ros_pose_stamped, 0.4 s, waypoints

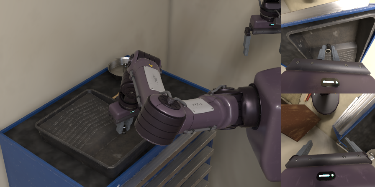R 375 17 1235, 0 0 -100, 0 100 0, 110. L 238 490 1056, 23 13 -97, -50 86 0, 18. Camera -908 567 1998, 81 -9 -58, -10 -99 1
right_pose: {position: {x: 0.3753, y: 0.0170, z: 1.2348}, orientation: {x: 0.000, y: -1.000, z: 0.001, w: 0.001}}
right_gripper: {position: 0.1100}
left_pose: {position: {x: 0.2381, y: 0.4899, z: 1.0560}, orientation: {x: -0.258, y: 0.957, z: 0.034, w: 0.127}}
left_gripper: {position: 0.0181}

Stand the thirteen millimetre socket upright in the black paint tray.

right_pose: {position: {x: 0.3754, y: 0.0173, z: 1.2349}, orientation: {x: 0.000, y: -1.000, z: 0.000, w: 0.000}}
left_pose: {position: {x: 0.2382, y: 0.4908, z: 1.0068}, orientation: {x: -0.258, y: 0.957, z: 0.034, w: 0.127}}
left_gripper: {position: 0.0000}
